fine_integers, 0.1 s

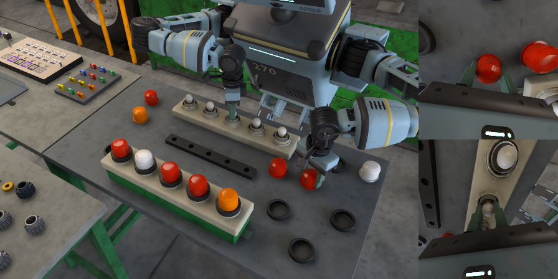R 335 -48 73, 0 1 -100, -83 -55 -1, 25. L 415 278 29, 0 0 -100, -34 -94 0, 48. Base. Camera 1087 436 816, -56 -44 -70, -58 81 -4
33535,-4826,7298,-27568,14818,23,2454,41525,27835,2912,-30938,5442,-49,4815,0,0,0

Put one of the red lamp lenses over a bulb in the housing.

33530,-4810,7108,-27391,15143,18,2027,41547,27830,2911,-30934,5449,-50,4428,-2,0,0
